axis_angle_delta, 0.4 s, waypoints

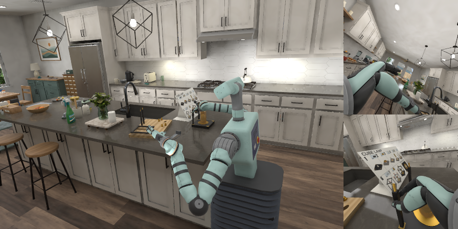R 567 -580 152, 79 0 -61, 0 -100 -1, 4, tips 13 27 104, 13 48 105, 6 38 52. L 441 245 307, 53 -84 -6, -78 -46 -42, 81, tips 13 10 103, 18 -89 104, 3 -89 105. Base. Camera -223 1241 786, 47 -83 -31, -88 -47 -6

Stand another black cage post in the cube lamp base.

right position: 0.0 0.0 0.0; gripper: 1.2; thumb: 0.0 -0.7 0.0; index: -0.1 0.8 0.0; middle: 0.0 0.0 0.1
left position: 0.0 0.0 0.0
base: 0.0 0.0 0.0
